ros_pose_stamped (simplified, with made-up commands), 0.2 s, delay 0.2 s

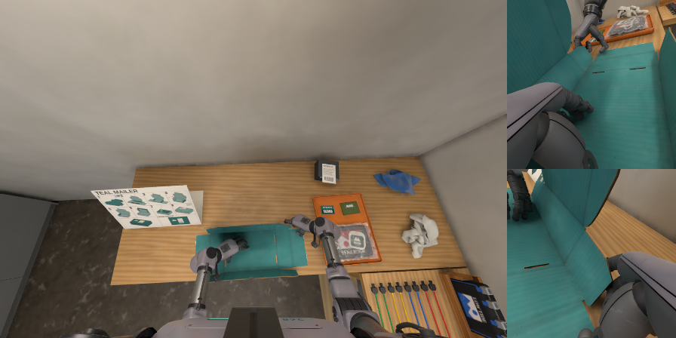R 246 -212 806, -25 23 -94, 69 73 0, 29, tips 16 16 108, 24 76 110, 5 44 74, -11 40 66, -27 38 60. L 128 83 817, -19 -25 -95, -63 77 -8, 96, tips 17 14 122, 26 -105 124, 5 -106 125, -16 -108 121, -40 -102 103. Base. Head 0 69. Camera 216 0 1793, 36 0 -93, 0 -100 0
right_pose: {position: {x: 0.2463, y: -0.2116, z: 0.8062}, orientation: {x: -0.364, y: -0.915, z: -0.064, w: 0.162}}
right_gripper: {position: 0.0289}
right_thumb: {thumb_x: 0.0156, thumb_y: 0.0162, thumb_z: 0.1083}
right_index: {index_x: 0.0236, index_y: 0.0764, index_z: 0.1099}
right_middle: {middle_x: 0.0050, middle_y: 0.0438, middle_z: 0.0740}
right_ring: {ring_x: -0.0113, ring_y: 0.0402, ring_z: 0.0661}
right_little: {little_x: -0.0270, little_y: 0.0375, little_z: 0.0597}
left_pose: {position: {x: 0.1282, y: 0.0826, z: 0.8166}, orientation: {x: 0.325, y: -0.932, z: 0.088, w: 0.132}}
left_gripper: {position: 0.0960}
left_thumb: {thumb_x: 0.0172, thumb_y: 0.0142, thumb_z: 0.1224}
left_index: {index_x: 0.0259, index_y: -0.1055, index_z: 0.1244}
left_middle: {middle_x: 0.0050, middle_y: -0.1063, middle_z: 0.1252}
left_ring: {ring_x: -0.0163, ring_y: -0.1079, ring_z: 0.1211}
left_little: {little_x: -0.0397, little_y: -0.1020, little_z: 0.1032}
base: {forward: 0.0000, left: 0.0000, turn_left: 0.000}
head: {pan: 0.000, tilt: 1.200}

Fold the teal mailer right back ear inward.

right_pose: {position: {x: 0.2190, y: -0.2036, z: 0.8237}, orientation: {x: -0.413, y: -0.894, z: -0.110, w: 0.138}}
right_gripper: {position: 0.0297}
right_thumb: {thumb_x: 0.0156, thumb_y: 0.0160, thumb_z: 0.1083}
right_index: {index_x: 0.0237, index_y: 0.0768, index_z: 0.1104}
right_middle: {middle_x: 0.0050, middle_y: 0.0438, middle_z: 0.0741}
right_ring: {ring_x: -0.0113, ring_y: 0.0402, ring_z: 0.0662}
left_pose: {position: {x: 0.1253, y: 0.0835, z: 0.8067}, orientation: {x: 0.320, y: -0.933, z: 0.097, w: 0.131}}
left_gripper: {position: 0.0898}
left_thumb: {thumb_x: 0.0069, thumb_y: 0.0041, thumb_z: 0.1244}
left_index: {index_x: 0.0259, index_y: -0.1054, index_z: 0.1244}
left_middle: {middle_x: 0.0050, middle_y: -0.1065, middle_z: 0.1252}
left_ring: {ring_x: -0.0163, ring_y: -0.1039, ring_z: 0.1221}
head: {pan: -0.001, tilt: 1.200}
